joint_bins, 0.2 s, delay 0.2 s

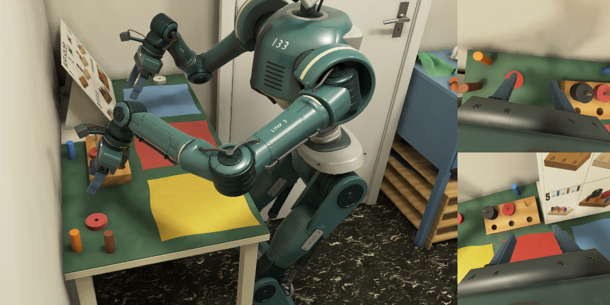R joints 32 35 -17 129 -142 115 38, 450 -241 965, 49 0 -87, 0 -100 0, 75. L joints 71 25 -78 87 -131 74 54, 593 74 882, 49 -8 -87, -15 -99 1, 66. Torso joints 367. Base. Camera 572 1035 1583, -27 -79 -55, -95 30 4

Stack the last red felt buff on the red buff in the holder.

128 128 128 128 128 128 128 174 119 130 125 122 120 118 129 153 128 128 128 128
